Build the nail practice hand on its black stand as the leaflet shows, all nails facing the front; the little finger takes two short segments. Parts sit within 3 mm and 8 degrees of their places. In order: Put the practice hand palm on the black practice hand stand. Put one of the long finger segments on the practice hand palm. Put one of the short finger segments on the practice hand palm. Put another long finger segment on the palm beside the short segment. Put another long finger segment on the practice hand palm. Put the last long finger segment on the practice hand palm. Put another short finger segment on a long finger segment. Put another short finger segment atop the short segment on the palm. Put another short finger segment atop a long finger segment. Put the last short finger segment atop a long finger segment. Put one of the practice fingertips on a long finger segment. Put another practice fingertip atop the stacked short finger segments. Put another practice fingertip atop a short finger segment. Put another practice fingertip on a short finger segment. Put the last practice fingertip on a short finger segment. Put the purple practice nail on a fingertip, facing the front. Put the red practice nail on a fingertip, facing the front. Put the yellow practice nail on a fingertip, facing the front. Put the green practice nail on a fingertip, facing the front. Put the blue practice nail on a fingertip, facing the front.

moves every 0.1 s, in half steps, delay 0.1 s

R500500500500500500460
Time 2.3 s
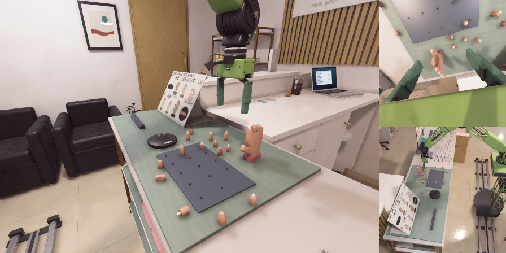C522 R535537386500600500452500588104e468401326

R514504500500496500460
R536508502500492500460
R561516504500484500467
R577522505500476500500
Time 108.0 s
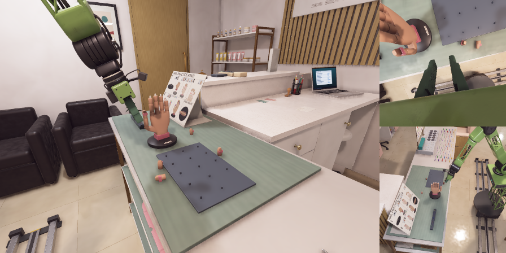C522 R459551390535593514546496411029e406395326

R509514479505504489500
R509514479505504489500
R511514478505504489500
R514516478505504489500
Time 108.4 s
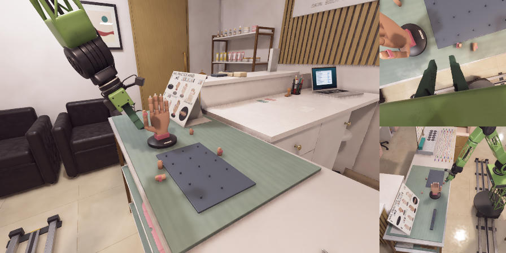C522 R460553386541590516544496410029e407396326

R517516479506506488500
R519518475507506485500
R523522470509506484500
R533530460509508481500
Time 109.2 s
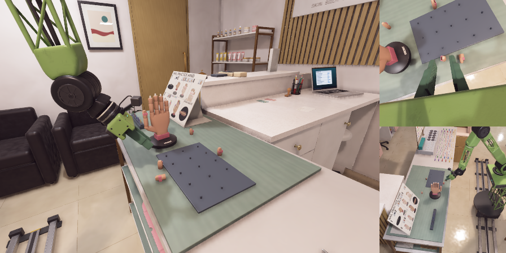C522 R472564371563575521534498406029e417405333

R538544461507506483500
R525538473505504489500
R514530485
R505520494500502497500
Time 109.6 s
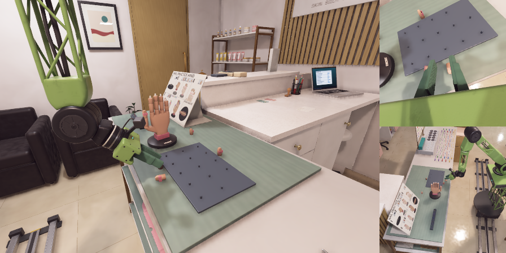C522 R480574363572565523530500405029e429417341

R502508496
hold
hold
R500512497
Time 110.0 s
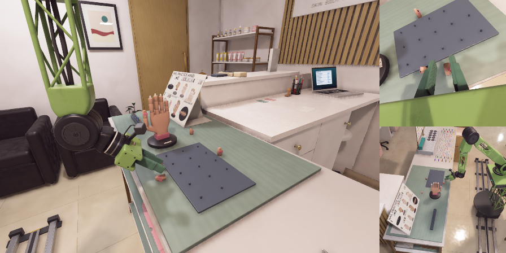C522 R481576362573564522529500404029e431420343

R504524495
R504532495
R500532497
R499528498
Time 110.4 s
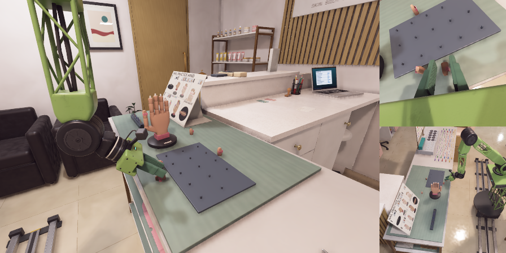C522 R482581361573564522529500404029e435426346

R500520500
R500508500
hold
R500502500500500500471
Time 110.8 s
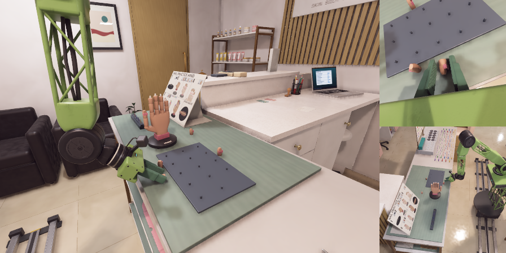C522 R482585361573564522529500404029e436428348

hold
hold
hold
hold
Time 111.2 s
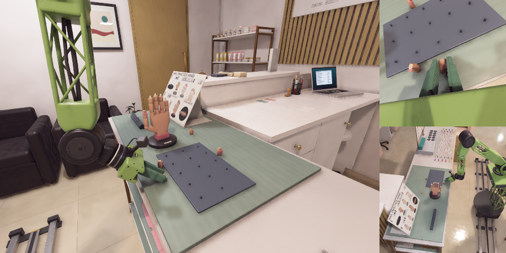C522 R482585361573564522529500404017e436429348

hold
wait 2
R500476500
R498452501498500501500
R497434507494498509500
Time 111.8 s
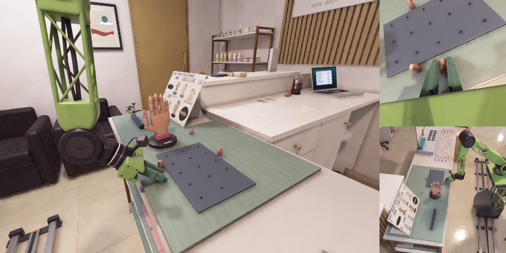C522 R482582361573564522529500404017e433423345

R496432515489496520500
R497436520487494524500
R496450525486494522500
R497464531486494522500
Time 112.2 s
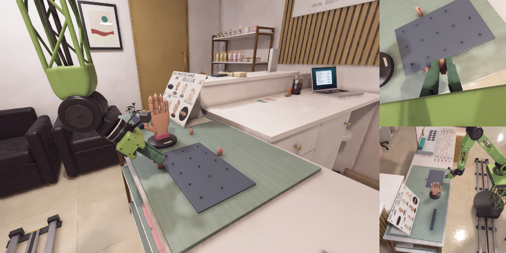C522 R481568364564575519532497405017e425407331

R495464531488494521500
R495468528489496520500
R498478526493496517500
R499486523493496515500
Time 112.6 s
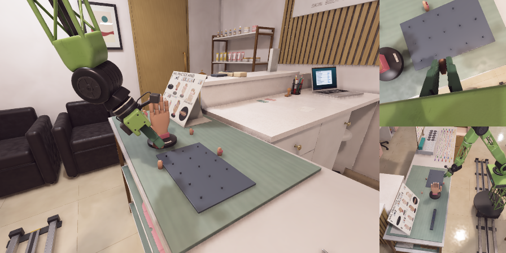C522 R480561370553584514536493407017e421401326

R498488518494496512500
R497488517494496512500
R499488516492496510500
R498488514494498509500
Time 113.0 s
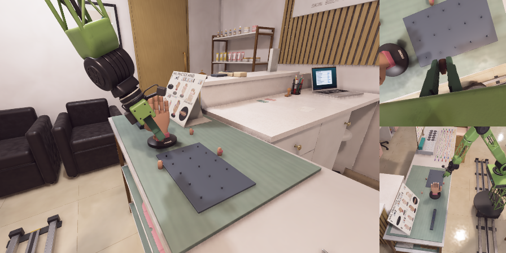C522 R480559374544589511539493408017e420400324

R496490515495498511500
R499490516495498511500
R500490517492496510500
R497490520492496513500
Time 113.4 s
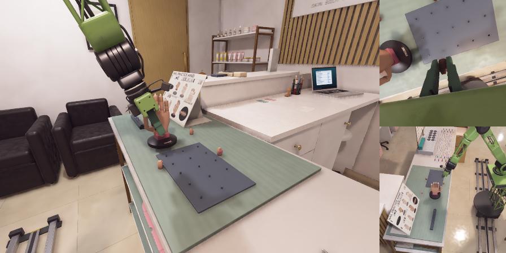C522 R479556378536593508542492409017e420399323

R497490520492496513500
R495488521493496515500
R495484528489496520500
R494480536486494525500
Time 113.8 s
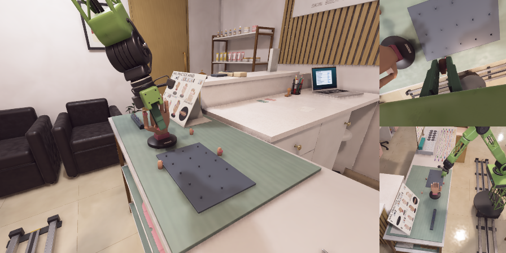C522 R479553382526597503545491411017e421401325

R492474547481492533500
R490466556478490538500
R490462563475488542500
R489460564477488543500
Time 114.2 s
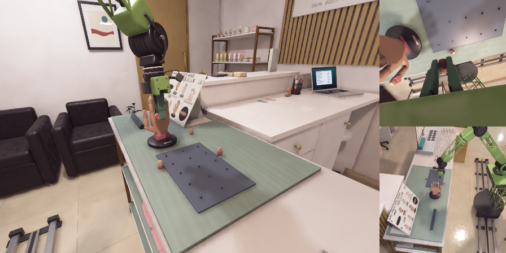C522 R477548392506600492552490415017e424405329

R492458565477490543500
R492454565475490542500
R494454568476490539500
R495456572478490538500
